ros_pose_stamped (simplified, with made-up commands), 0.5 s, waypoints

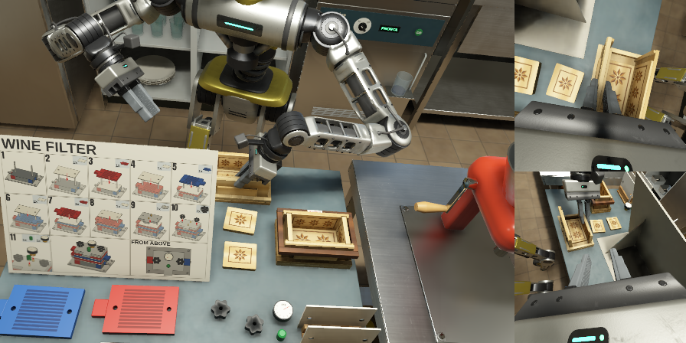R 401 -116 223, 23 75 -62, 92 4 39, 36. L 397 105 72, 12 -45 -88, -97 -26 0, 11. Base. Camera 1053 222 883, -65 -8 -76, -25 96 12
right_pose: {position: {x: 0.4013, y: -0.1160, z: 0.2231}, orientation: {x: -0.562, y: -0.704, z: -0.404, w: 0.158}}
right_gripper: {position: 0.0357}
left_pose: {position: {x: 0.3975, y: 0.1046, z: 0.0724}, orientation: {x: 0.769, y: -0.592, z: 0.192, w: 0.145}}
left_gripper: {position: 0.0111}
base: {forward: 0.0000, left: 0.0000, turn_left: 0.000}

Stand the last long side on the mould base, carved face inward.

right_pose: {position: {x: 0.4013, y: -0.1161, z: 0.2231}, orientation: {x: -0.562, y: -0.704, z: -0.405, w: 0.158}}
left_pose: {position: {x: 0.3976, y: 0.1055, z: 0.0715}, orientation: {x: 0.769, y: -0.592, z: 0.193, w: 0.146}}
left_gripper: {position: 0.0250}
base: {forward: -0.0001, left: 0.0000, turn_left: 0.000}
